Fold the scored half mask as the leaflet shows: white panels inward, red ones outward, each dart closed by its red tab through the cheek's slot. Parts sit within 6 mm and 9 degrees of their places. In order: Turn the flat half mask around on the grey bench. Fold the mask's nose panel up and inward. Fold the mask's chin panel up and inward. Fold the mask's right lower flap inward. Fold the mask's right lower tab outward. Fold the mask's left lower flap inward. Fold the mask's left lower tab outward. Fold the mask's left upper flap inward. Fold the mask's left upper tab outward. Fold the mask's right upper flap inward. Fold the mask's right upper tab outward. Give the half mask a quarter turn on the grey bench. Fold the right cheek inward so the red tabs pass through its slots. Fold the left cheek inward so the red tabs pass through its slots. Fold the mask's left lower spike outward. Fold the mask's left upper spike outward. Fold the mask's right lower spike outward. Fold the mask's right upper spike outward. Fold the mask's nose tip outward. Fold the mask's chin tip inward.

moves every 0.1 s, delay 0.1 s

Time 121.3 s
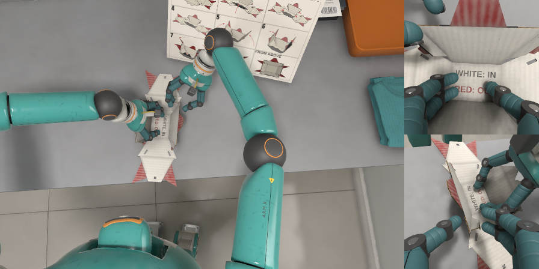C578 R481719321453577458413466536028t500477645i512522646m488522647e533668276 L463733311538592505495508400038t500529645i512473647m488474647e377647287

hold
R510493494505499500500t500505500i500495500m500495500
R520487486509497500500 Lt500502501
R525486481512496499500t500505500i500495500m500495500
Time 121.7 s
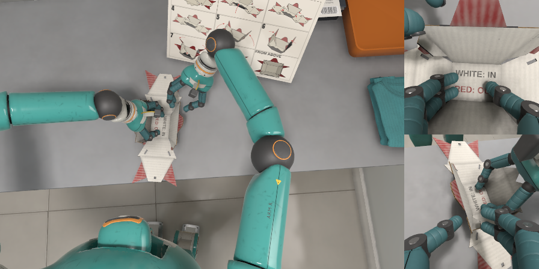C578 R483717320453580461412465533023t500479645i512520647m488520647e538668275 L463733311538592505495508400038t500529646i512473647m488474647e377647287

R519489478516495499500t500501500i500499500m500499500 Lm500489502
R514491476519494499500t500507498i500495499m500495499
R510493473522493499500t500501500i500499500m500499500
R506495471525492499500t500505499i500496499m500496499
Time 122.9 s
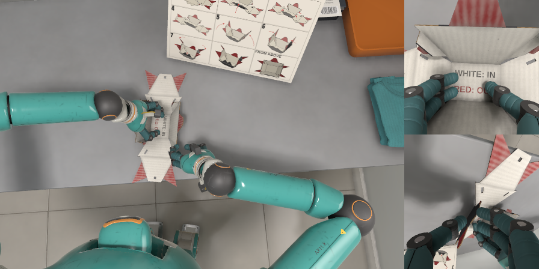C578 R482719286459580544411475462013t500484645i512515647m488515646e581674243 L463733310538592505495507400038t500528645i512473647m488473646e377647287

R494505500503499500500 Lt500504501
hold
Lm500490503
R500501502
R499504505500500501500
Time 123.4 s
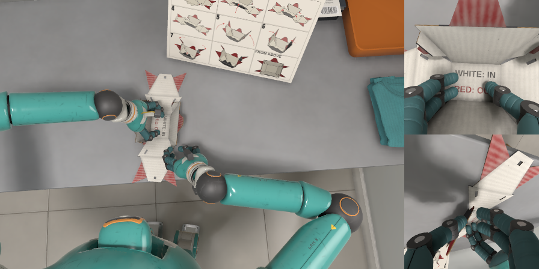C578 R479721286458577548412477459014t500484645i512515647m488515646e577681243 L463733311538592505495507400038t500528645i512473647m488473646e377647287

R499507508500500502500
R497510508
R495510507
R495510507
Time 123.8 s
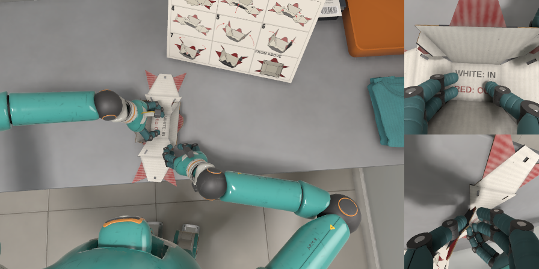C578 R478724288457577548412476459014t500484645i512515647m488515646e577682243 L463733311538592505495507400038t500528645i512473647m488473646e377647287

R495510507t500503500i500495499m500498500
Rt500505500i500494499m500496500 Lt500503501
R499502502t500505500i500494500
Rt500505500i500499500m500496500
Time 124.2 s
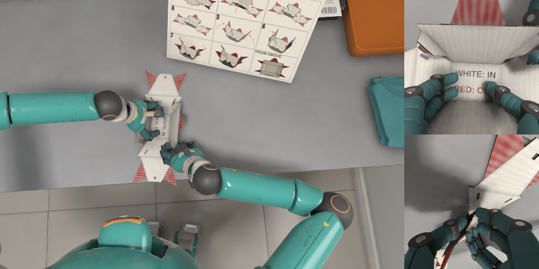C578 R476727290457577548412475459009t500487646i512512647m488513646e575685244 L463733311538592505495507400038t500528645i512473647m488473646e377647287

Rt500499500i500501500m500496501
Rm500496501
Rm500495500
Rt500504499i500497499m500498499
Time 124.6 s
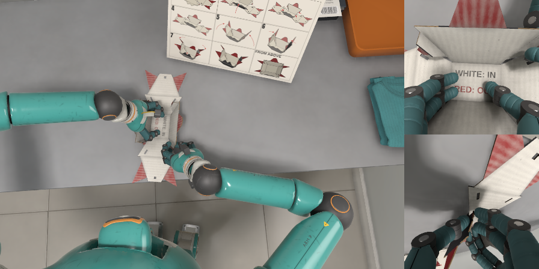C578 R476727290457577548412476459006t500488646i512512647m488509647e574685244 L463733311538592505495507400038t500528645i512473647m488473646e377647287

Rt500511496i500492497m500494497
Rt500516493i500487495m500491495 Lm500489503
Rt500511495i500490496m500494497
Rm500493496
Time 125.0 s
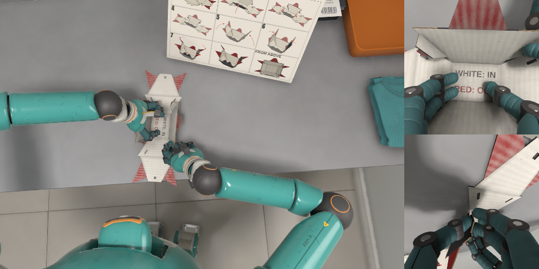C578 R476727291457577548412476459000t500493644i512508646m488505645e574685244 L463733311538592505495507400038t500528645i512473647m488473646e377647287

Ri500496499m500492497
hold
hold
hold
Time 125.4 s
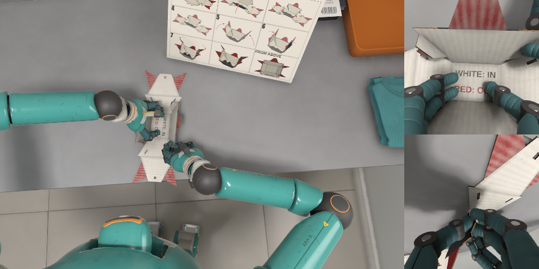C578 R476727291457577548412476459000t500494644i512506645m488504645e574685244 L463733311538592505495507400038t500528645i512473647m488473646e377647287

Rt500507497m500493497
Rt500503499i500498499m500497499
Rt500499500i500501500m500501500
R501500501t500498500i500502500m500502500
Rt500497500i500503500m500503500
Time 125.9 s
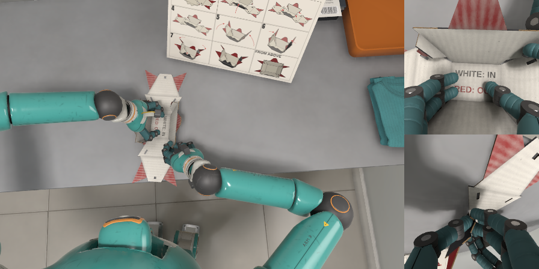C578 R476727290457577548412476459000t500492644i512507645m488505646e574685244 L463733311538592505495507400038t500528645i512473647m488473647e377647287

Rt500496500i500504500m500504500
Rt500494500i500507500m500508500
Rt500495501i500507501
Rt500496501i500504501m500505501
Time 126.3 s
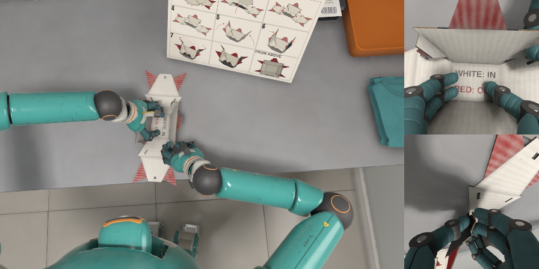C578 R476727290457576548412476459007t500487644i512512646m488511646e575685244 L463733311538592505495507400038t500528645i512473647m488473647e377647287

Lt500502501
hold
Rm500501500
R501500500t500499500 Lm500489503
R503497498
R505492496
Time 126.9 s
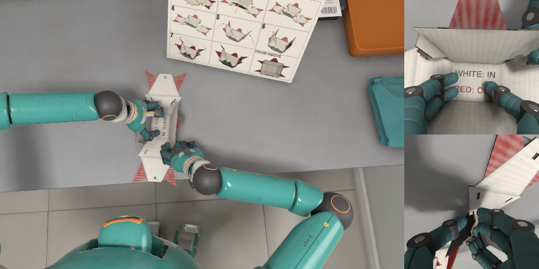C578 R476727290457577548412476459013t500484645i512515646m488515646e575685244 L463733311538592505495507400038t500528646i512473647m488473647e377647287

R507490497503494497500
R509490501507487492500
R510493507512479487500
R509497512515473483500
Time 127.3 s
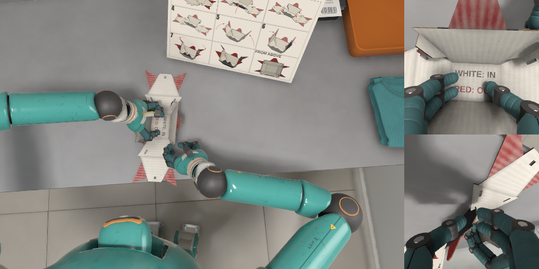C578 R479723289457576548415483450014t500484645i512515646m488515646e578679244 L463733310538592505495508400038t500528646i512473647m488473647e377647287

R504504514511479487500
R499509512505490494500
R497508506495507505500
R499504501487523514500
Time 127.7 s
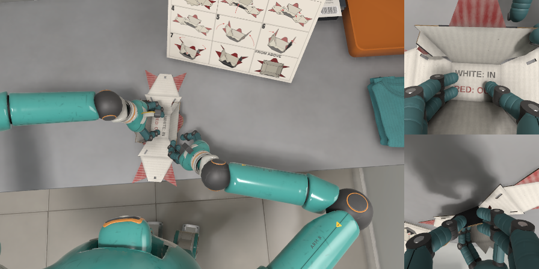C578 R481724294457576548431506428014t500484645i512515646m488515646e578674246 L463733311538592505495508400038t500528646i512473647m488473647e377647287

R500503498484530518500 Lt500503500
R499503498483531519500
R498502498483531519500
R498502498483531519500m500498500
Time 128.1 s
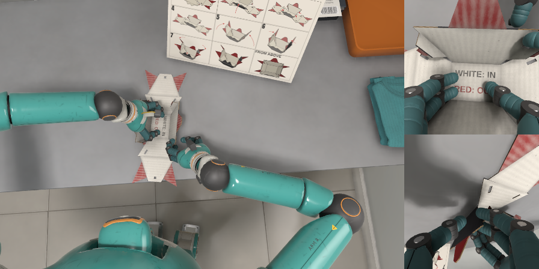C578 R481725293457576548411470467014t500484645i512514646m488516647e577684241 L463733311538592505495508400038t500528645i512473647m488473647e377647287

R498501500484529518500i500502501
R498499501486526516500 Lt500502501
R501496498494512507500i500504501m500496499 Lm500488503
R504492494502496497500i500504501
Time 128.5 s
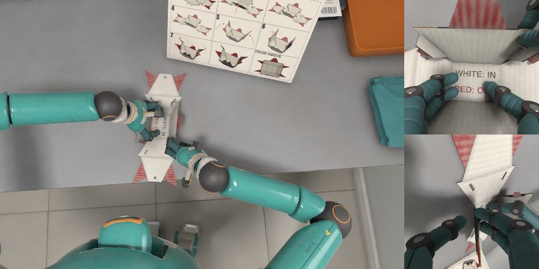C578 R480725292457576548416447509014t500484645i512513646m488517647e575691238 L463733311538592506495508400038t500528645i512473647m488473647e377647287

R500492490508486491500m500497499
R493495487510482489500i500502501m500499500
R493498491507487492500i500499500m500501500 Lt500502501
hold
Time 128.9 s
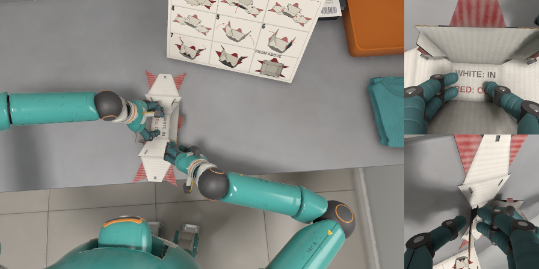C578 R479722288457576548411455491014t500484645i512516647m488514646e576687240 L463733311538592505495508400038t500528645i512473647m488473647e377647287

hold
hold
R499504502501496497500
R497507504502493494500
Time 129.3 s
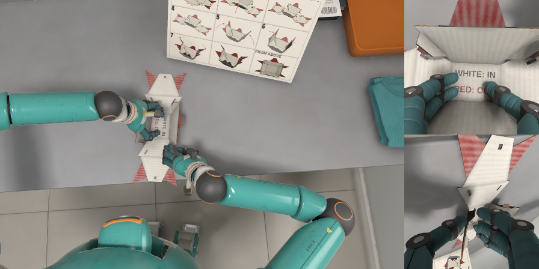C578 R478722287457576548410459486014t500484645i512515647m488515646e576687241 L463733311538592505495508400038t500528645i512473647m488473647e377647287

R495509506502495496500
R495509507
R496510507
R496509507500499499500
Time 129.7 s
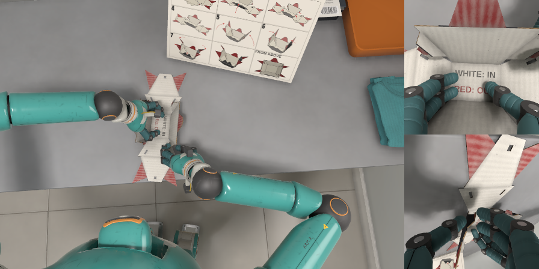C578 R477725288458577548409464479014t500484645i512515647m488515646e574688243 L463733311538592505495508400038t500528645i512473647m488473647e377647287

R498505507504492495500
R501500508508485492500
R504499509509483490500
R504498508508483490500
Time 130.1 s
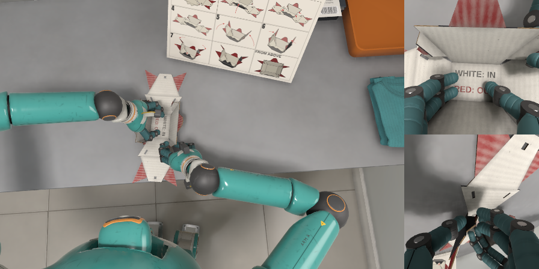C578 R476727291458577548410471467014t500484645i512515647m488515646e573686245 L463733311538592505495508400038t500528645i512473647m488473647e377647287

R502498506505489493500
R501500504501498498500
R500500503495510507500i500498499
R500499504490519513500
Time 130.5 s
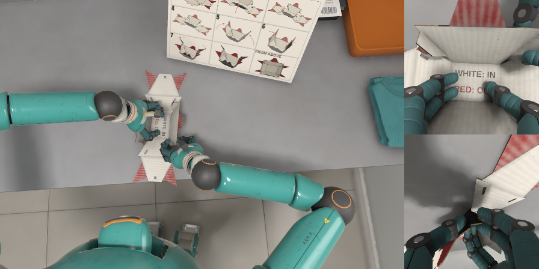C578 R476726293458577547414482453015t500484645i512516647m488515646e574683246 L463733311538592505495508400038t500528645i512473647m488473647e377647287

R501498505489520513500 Lm500489502
R501498506491517511500
R501498506494511507500
R502498506497506504500
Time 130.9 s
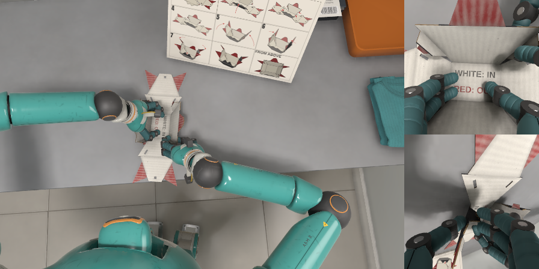C578 R477725295457577547410462479014t500484645i512515647m488515646e573686244 L463733310538592505495508400038t500528645i512473647m488473646e377647287

R502498507498503502500
R502499507499502501500 Lm500489503
R501499505t500501500i500498499
Lt500503501
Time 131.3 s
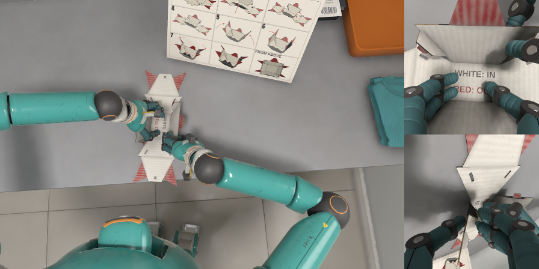C578 R477724297457577547410458486015t500483645i512516647m488515646e573686244 L463733310538592505495507400038t500528645i512473647m488472646e377647287

Lm500490503
Ri500497500
hold
hold
Rt500502500
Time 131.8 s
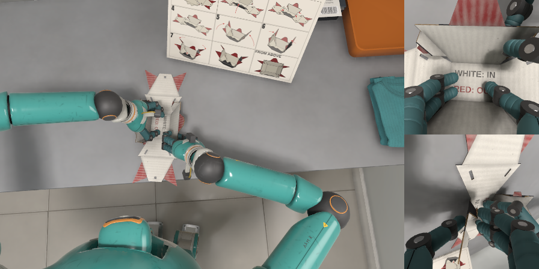C578 R477724297457577548410458486015t500483646i512516647m488515646e573686245 L463733310538592505495507400038t500528645i512473647m488472646e377647287

Ri500497499 Lt500504501
hold
hold
hold
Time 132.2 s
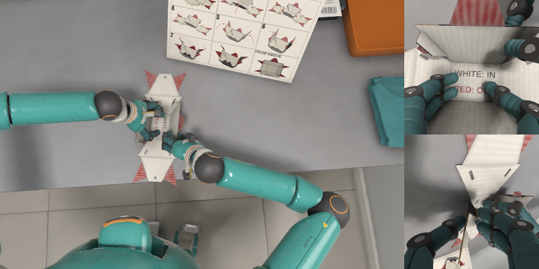C578 R477724297457577548410458486014t500484646i512515647m488515646e573686245 L463733311538592505495507400038t500528645i512473647m488473646e377647287

Rt500502499
hold
hold
hold
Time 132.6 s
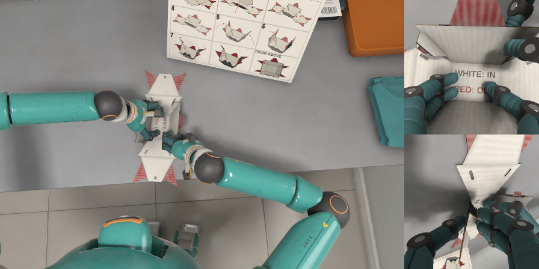C578 R477724297457577548410458486014t500484646i512515647m488515646e573686245 L463733311538592505495507400038t500528645i512473647m488473646e377647287

Rt500501499i500497498
R500501501
hold
Ri500497499
hold
Lt500503502
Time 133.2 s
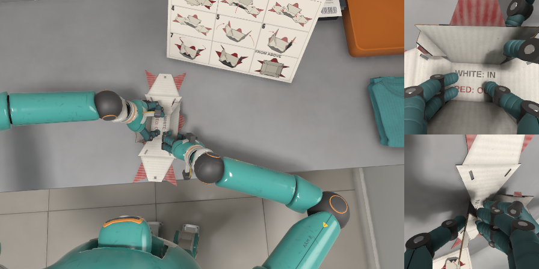C578 R477724297457577548410458486014t500484645i512515646m488515646e573686245 L463733311538592505495507400038t500528645i512473647m488473646e377647287

hold
Rt500502500
Ri500497500 Lt500504501m500491503
hold
hold
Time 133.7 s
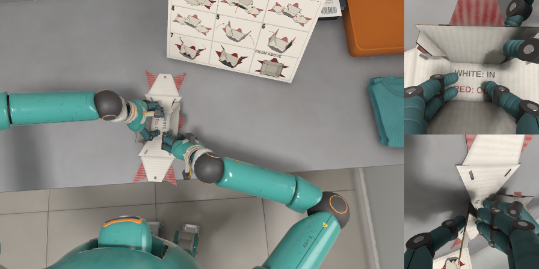C578 R477724297457577548410458486014t500484646i512515647m488515646e573686245 L463733311538592505495507400038t500528646i512473647m488473647e377647287

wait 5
Lt500504500
hold
Ri500496498
Lt500503501
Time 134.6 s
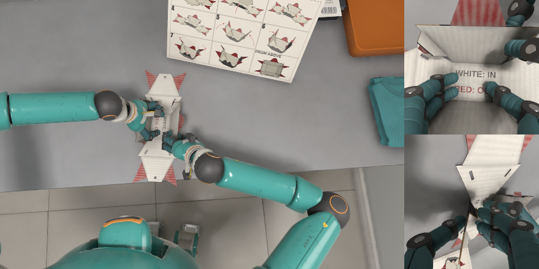C578 R477724297457577548410458486014t500484646i512515647m488515646e573686244 L463733311538592505495508400038t500529645i512473647m488473647e377647287

hold
Lm500489503
Lt500502501
Ri500497499
hold
hold
Rt500502499 L499511499
Lm500489502
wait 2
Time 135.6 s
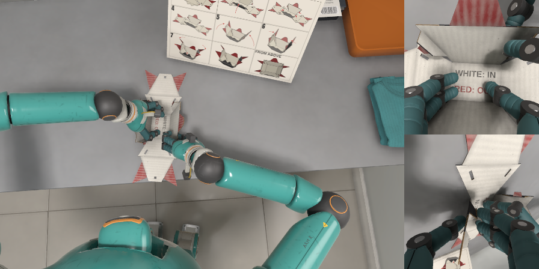C578 R477724297457577548410458486014t500484645i512515646m488515646e573686245 L463733311538592505495508400038t500528645i512473647m488473647e377647287

hold
hold
Ri500497500
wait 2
Rt500501499
Lm500490503
hold
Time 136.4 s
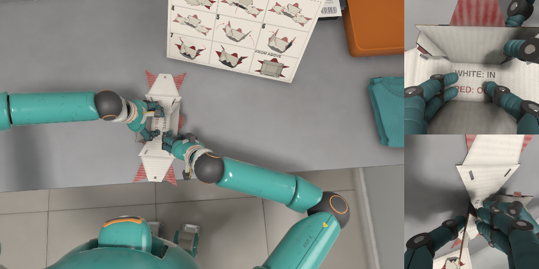C578 R477724297457577548410458486014t500484645i512515647m488515646e573686245 L463733311538592505495507400038t500528645i512473647m488473646e377647287

Ri500497499
Rt500502500
hold
hold
Ri500497498
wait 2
Rt500498499i500502499m500505500
R499500501500498499500t500494499i500506499m500507500
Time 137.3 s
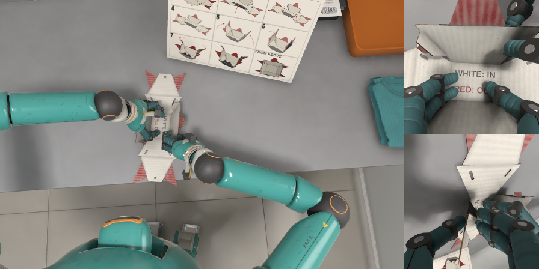C578 R477724297457577548410458486014t500484646i512515646m488515646e573686245 L463733311538592505495507400038t500528645i512473647m488473646e377647287

R499500500501497498500t500493499i500507499
R499500500502497498500t500495500i500506500
R499500500502497498500t500498501i500503501
R498500500502497498500
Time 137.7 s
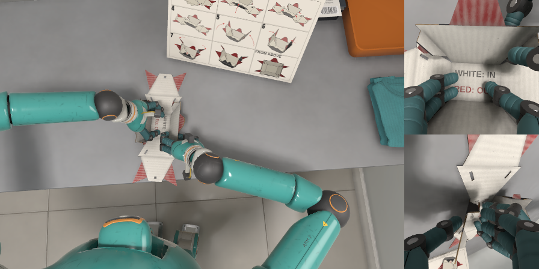C578 R477724297457577548410460482027t500477645i512521645m488521646e573686245 L463733311538592505495508400038t500528645i512473647m488473646e377647287

R499499500502497498500i500500501
R502495499 Lm500491503
R506491497500499499500
R507489496 Lt500503501
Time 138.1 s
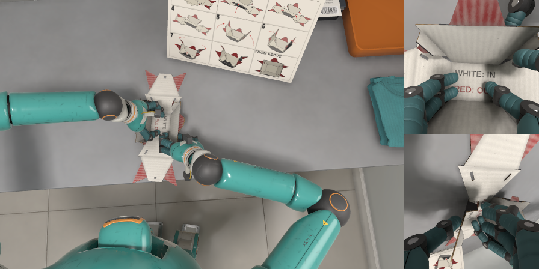C578 R477723296457577548410463478028t500477646i512523646m488522647e573685246 L463733311538592505495508400038t500528645i512473647m488473646e377647287

R507489496
R504493498
hold
hold
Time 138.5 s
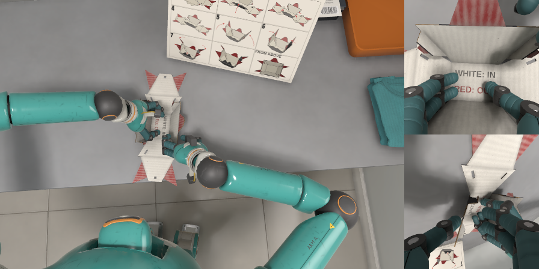C578 R479718294457577548410464478028t500477646i512522647m488522647e576681245 L463733311538592505495508400038t500528645i512473647m488473647e377647287

hold
R515496506490500503500t500505500i500495500m500495500 L499504499
R528490512481501505500 L498496499
R528487519477502507500t500505500i500495500m500495500 L492479499
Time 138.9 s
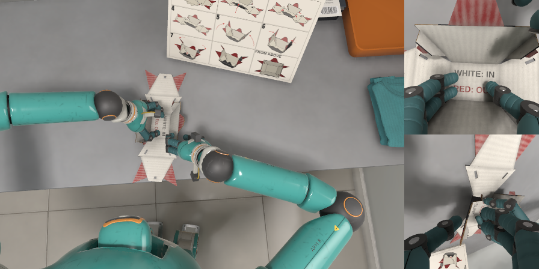C578 R484717296455580540410459482024t500479646i512520647m488520647e578678244 L463732310538593505495507400041t500530646i512473647m488470648e377647287

R518489523475502507500t500502499i500498499m500499499 L485461499t500499499m500500499
R504492526474502507500t500508497i500494498m500494498 L478455498501503500500t500498499m500506498
R493498526476502507500t500502500i500499500m500499500 L475458497503508499500t500494499i500504500m500510498e472475485
R493501517485501504500t500506498i500496499m500495499 L468463498508519498500t500489500i500505500m500515499e465480480
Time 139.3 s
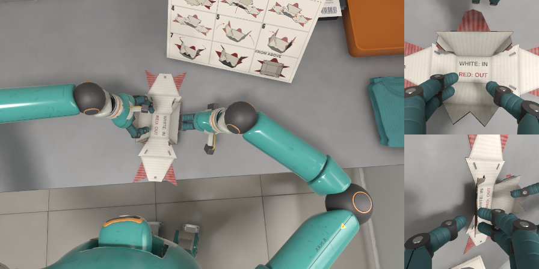C578 R489713305447584511415447501012t500485644i512515645m488515645e578670248 L456716310538592505492509401041t500529646i512473647m488469648e369639284

Rt500510497i500492498m500492498 L461467498514531498500i500505500e458488474
Rt500500501i500500501m500501500 L456473497517537497500t500495500i500505500m500507499e457496471
Rt500494503m500504502 L455478498517539497500t500497500i500505500m500504499e458499469
Rm500505502 L456491499517538497500i500501500e465504471
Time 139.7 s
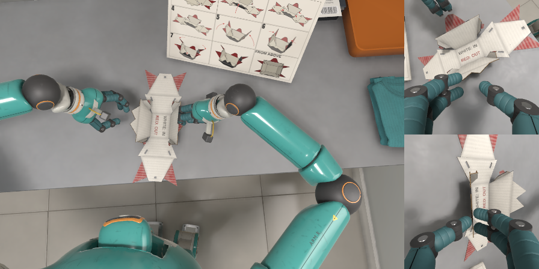C578 R488713308446584504416446506005t500490644i512512645m488511645e573670253 L438702309544590505450530419022t500519646i512479647m488481647e351633273

Rt500496501 L458499500517537497500t500495498i500502499m500504499
L459508500516536497500t500499500i500502500m500501500
L459517500516535497500t500501500
L460522500517535497500t500502501
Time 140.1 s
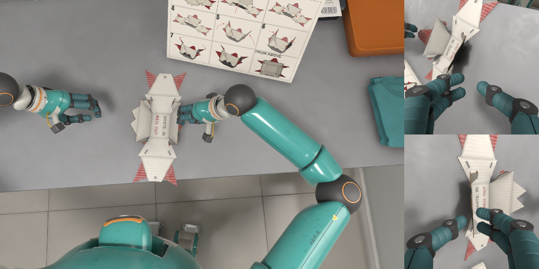C578 R488713308446584504416446506013t500484646i512514647m488515646e573671253 L420702308550587502419547466016t500516645i512482646m488484646e337636260

L463521500515533498500
L477514500509520499500
L492506500504507500500
L500501500
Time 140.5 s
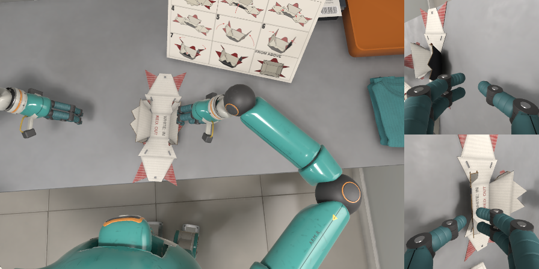C578 R488713308446584504416446506014t500484646i512514647m488515646e573671253 L407709308552585498415552506018t500518646i512483646m488484646e331641253

hold
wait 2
R499500499
hold
hold
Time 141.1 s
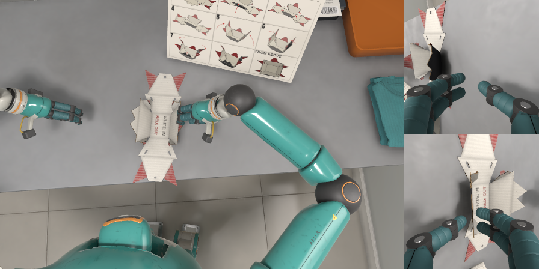C578 R488713308446584504416446506014t500484646i512514647m488515646e573671253 L407709308552585498415552507018t500518646i512483646m488484646e331640253

hold
R493511501
R486521501
R484524501
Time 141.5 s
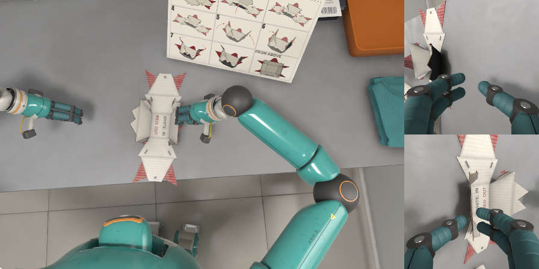C578 R485716308446584504416446506014t500484646i512514647m488515646e572672254 L407709308552585498415552507018t500518646i512483646m488484646e331640253

R486522501
R489518501
R492513500t500504500i500496500m500496500
R496507500t500505500i500495500
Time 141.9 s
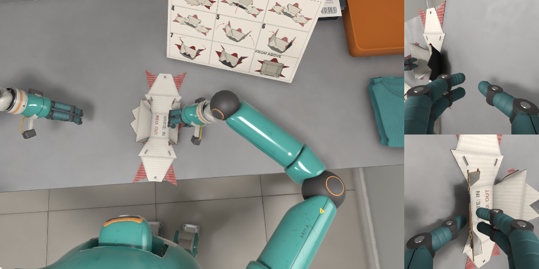C578 R480725308446584504416446506013t500484646i512514647m488515646e568677256 L407709308552585498415552507018t500518646i512483646m488484646e331640253

Rt500505500i500495500m500495500
Rt500505500i500495500m500495500
Rt500505500i500495500m500495500
Rt500505500i500495500m500495500
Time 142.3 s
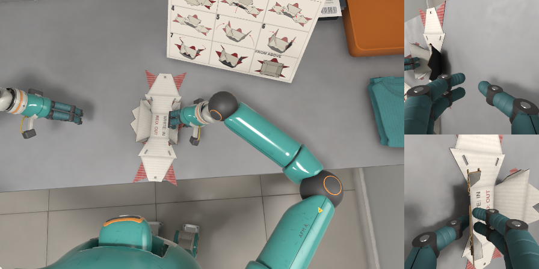C578 R479726308446584504416446506001t500490646i512509647m488509647e567678256 L407709308552585498415552507018t500518646i512483646m488484646e331640253

Rt500502499i500498499m500499499
Rt500506497i500496498m500496498
R500500500500501500500t500510495i500493496m500493497
R499499497500507500500t500510495i500492496m500493497
R498498493500514500500t500511495i500491496m500492497
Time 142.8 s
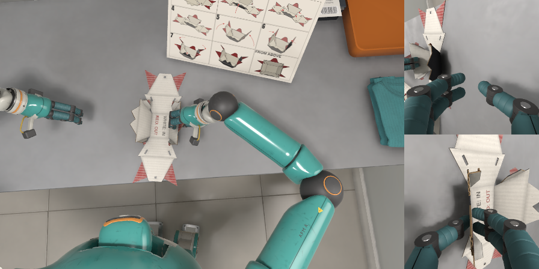C578 R479726308446584505416446508000t500492645i512507646m488507646e568678255 L407709308552585498415552507018t500518646i512483646m488484646e331640253

R498499490500521499500t500510495i500492497
R497500489500527499500
R494501488501529500500
R492500489501529500500
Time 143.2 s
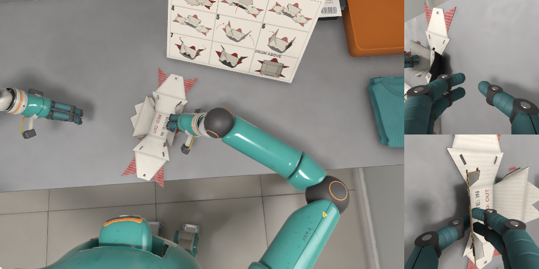C578 R478725305450584520422446531000t500493645i512507646m488507646e570679252 L407709308552585498415552507018t500518646i512483646m488484646e331640253

R491500490500529500500
R490500491500530500500
R489500493500530500500
R487500494501529499500
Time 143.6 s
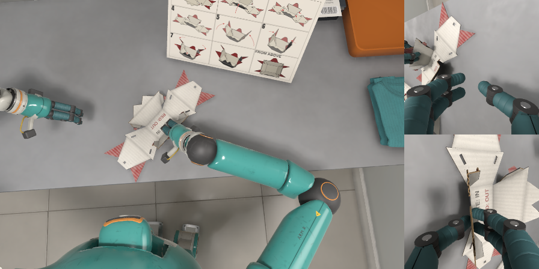C578 R475725301463584539442446561000t500493645i512507646m488507647e567685252 L407709308552585498415552507018t500518646i512483646m488484646e331641253

R487500496501529499500
R486499497501529500500
R485500498500530500500
R485500499500529500500
